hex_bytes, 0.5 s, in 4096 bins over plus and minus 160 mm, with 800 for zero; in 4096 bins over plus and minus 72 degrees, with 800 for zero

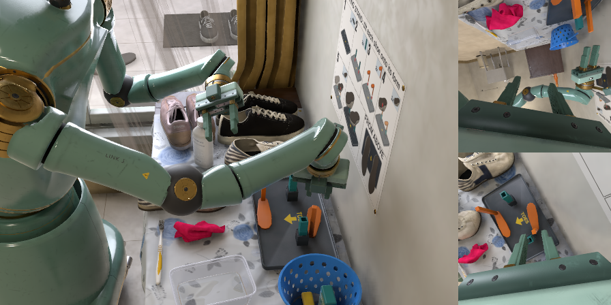R 197 863 919, 8 94 34, 97 -1 -23, 28. L -20 809 1069, 5 27 -96, 91 -41 -7, 55. Base. Camera 1028, 0 63 77, 100 0 0

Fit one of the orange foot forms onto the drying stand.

7557CBB1C80D7FE7F5BDE8008008008008008007F7800800800
